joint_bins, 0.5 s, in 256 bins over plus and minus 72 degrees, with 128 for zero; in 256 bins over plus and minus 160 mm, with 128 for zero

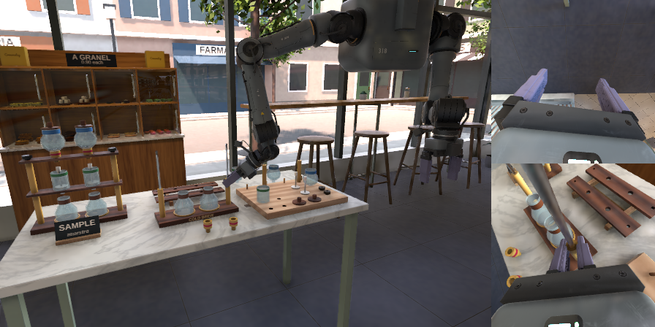R joints -18 77 -53 93 -41 -62 29, 47 -672 831, -22 -74 -64, -96 28 0, 18. L joints 9 -7 -39 89 -1 -101 41, 389 -50 903, 0 0 -100, 0 100 0, 94. Torso joints 559. Base. Camera 1110 -818 1181, -95 20 -25, 21 98 -2

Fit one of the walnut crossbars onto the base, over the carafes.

128 128 128 128 128 128 128 88 128 128 128 128 128 128 128 255 128 128 128 128
